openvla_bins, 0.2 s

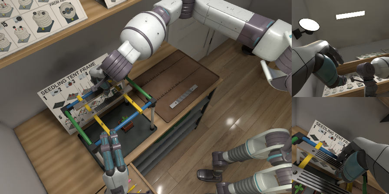R -191 -36 850, 0 57 82, -66 -62 42, 19, tips 22 38 153, 34 78 154, 10 78 154. L -107 128 567, -28 -87 40, -4 43 90, 40, tips 21 -28 153, 34 -88 154, 9 -88 154. Base. Camera 1003, -1 -57 -82

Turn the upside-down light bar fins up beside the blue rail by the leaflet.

128 128 128 128 128 128 15 125 106 136 130 139 132 129 140 133 128 128 128 128 128 128 87 128 128 128 128 128 128 128 128 128 128 128 128
